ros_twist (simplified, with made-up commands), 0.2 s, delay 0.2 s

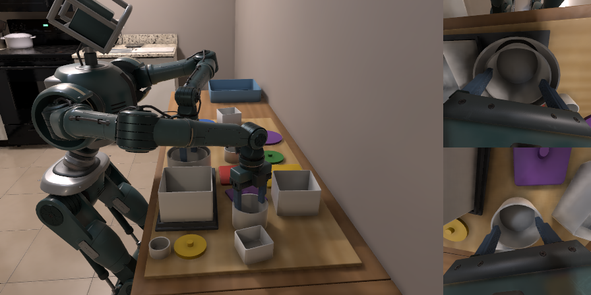R 551 -213 82, 0 0 -100, 76 65 0, 74. L 332 -6 120, -1 0 -100, 10 99 0, 98. Base. Camera 570 -1016 625, -11 90 -42, 99 12 0

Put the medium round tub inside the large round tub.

right_twist: {linear: {x: 0.000, y: 0.000, z: 0.000}, angular: {x: 0.00, y: 0.00, z: 0.00}}
right_gripper: {position: 0.076}
left_twist: {linear: {x: -0.002, y: 0.001, z: -0.006}, angular: {x: 0.00, y: 0.00, z: 0.00}}
left_gripper: {position: 0.101}
cmd_vel: {linear: {x: 0.000, y: 0.000}, angular: {z: 0.00}}
